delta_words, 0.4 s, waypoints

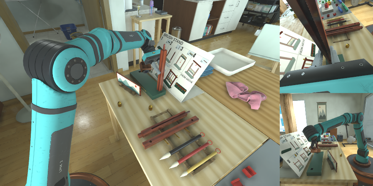R 115 406 631, 44 53 -73, -86 1 -51, 24. Camera 571, 0 67 74, 100 1 0

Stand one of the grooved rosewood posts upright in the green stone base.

R down 1 tipaway 0 open 20
